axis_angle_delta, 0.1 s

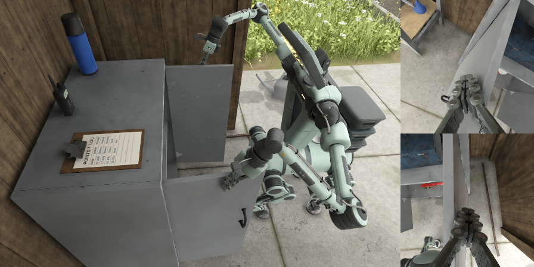R 538 -287 845, 37 1 -93, -28 -95 -12, 0. L 509 422 844, 49 1 -87, 59 -74 32, 0. Camera 627 867 1586, -5 -68 -73, -100 8 -1

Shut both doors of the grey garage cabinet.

right position: -0.6 3.9 0.0; rotation: -0.19 -0.46 0.87 6.3; gripper: 0.0
left position: 0.0 -4.4 0.0; rotation: 0.76 -0.06 -0.65 4.6
